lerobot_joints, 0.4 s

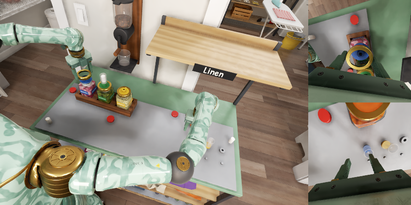R joints 83 74 -66 68 122 -116 31, 480 -600 118, 0 0 -100, 0 -100 0, 55. L joints 123 4 -117 63 149 -93 142, 588 27 190, 1 -1 -100, 89 -46 2, 73. Torso joints 255. Base. Camera -4 -460 802, 65 9 -75, 26 -96 11
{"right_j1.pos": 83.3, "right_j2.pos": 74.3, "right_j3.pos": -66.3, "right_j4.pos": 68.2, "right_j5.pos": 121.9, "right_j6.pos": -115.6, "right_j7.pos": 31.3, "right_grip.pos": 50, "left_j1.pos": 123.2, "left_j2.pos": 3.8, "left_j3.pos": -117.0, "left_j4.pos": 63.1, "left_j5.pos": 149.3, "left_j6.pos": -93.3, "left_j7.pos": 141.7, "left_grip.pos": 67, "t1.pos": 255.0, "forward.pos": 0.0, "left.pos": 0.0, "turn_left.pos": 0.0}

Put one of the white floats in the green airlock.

{"right_j1.pos": 82.3, "right_j2.pos": 73.8, "right_j3.pos": -65.2, "right_j4.pos": 62.1, "right_j5.pos": 119.7, "right_j6.pos": -113.9, "right_j7.pos": 24.6, "right_grip.pos": 50, "left_j1.pos": 123.2, "left_j2.pos": 3.7, "left_j3.pos": -117.0, "left_j4.pos": 63.0, "left_j5.pos": 149.3, "left_j6.pos": -93.4, "left_j7.pos": 141.7, "left_grip.pos": 58, "t1.pos": 255.1, "forward.pos": 0.0, "left.pos": 0.0, "turn_left.pos": 0.0}
